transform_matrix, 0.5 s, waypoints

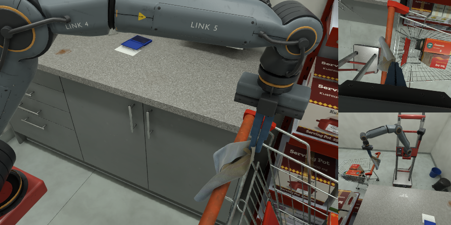R 348 -564 1167, 0 0 -100, 0 -100 0, 2. Camera -129 -574 1630, 69 33 -65, 44 -90 1
matrix: 1.000 -0.002 -0.001 0.348 -0.002 -1.000 -0.003 -0.564 -0.001 0.003 -1.000 1.167; gripper: 0.002

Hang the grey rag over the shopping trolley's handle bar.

matrix: 1.000 -0.002 0.001 0.348 -0.002 -1.000 -0.011 -0.627 0.001 0.011 -1.000 1.078; gripper: 0.000
